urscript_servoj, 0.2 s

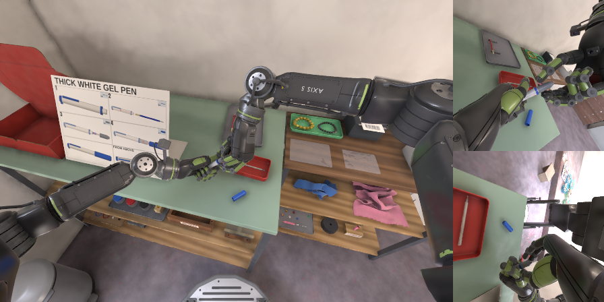R joints 94 24 -98 87 -53 78 16, 434 10 155, 11 68 -72, -84 -33 -43, 20, tips 15 29 124, 24 64 126, 6 64 125, -10 40 66, -21 39 60. L joints 41 46 -64 102 108 -35 28, 407 14 82, -46 -81 -35, -89 41 21, 0, tips 54 -100 78, 23 -46 56, 6 -44 52, -12 -42 46, -30 -42 44. Torso joints 404. Base. Head 0 49. Camera 101 1 570, 66 0 -76, 0 -100 0
servoj([1.6466, 0.4150, -1.7185, 1.5155, -0.9208, 1.3596, 0.2810]) # right
rq_move(203) # right
set_thumb([0.015, 0.029, 0.124]) # right
set_index([0.024, 0.064, 0.126]) # right
set_middle([0.006, 0.064, 0.125]) # right
set_ring([-0.010, 0.040, 0.066]) # right
set_little([-0.021, 0.039, 0.060]) # right
servoj([0.7242, 0.7948, -1.1098, 1.7828, 1.8911, -0.6134, 0.4841]) # left
rq_move(255) # left
set_thumb([0.054, -0.100, 0.078]) # left
set_index([0.023, -0.046, 0.056]) # left
set_middle([0.006, -0.044, 0.052]) # left
set_ring([-0.012, -0.042, 0.046]) # left
set_little([-0.030, -0.042, 0.044]) # left
set_torso([0.404])
set_base([0.000, 0.000, 0.0000])
set_head([-0.0009, 0.8541])

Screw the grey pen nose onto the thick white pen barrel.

servoj([1.6582, 0.4088, -1.7226, 1.5251, -0.9482, 1.3617, 0.2635]) # right
servoj([0.7249, 0.7941, -1.1102, 1.7821, 1.8903, -0.6136, 0.4850]) # left
set_index([0.023, -0.048, 0.055]) # left
set_middle([0.006, -0.046, 0.052]) # left
set_ring([-0.013, -0.044, 0.046]) # left
set_little([-0.030, -0.043, 0.043]) # left
set_base([0.000, 0.000, -0.0004])
set_head([-0.0018, 0.8528])
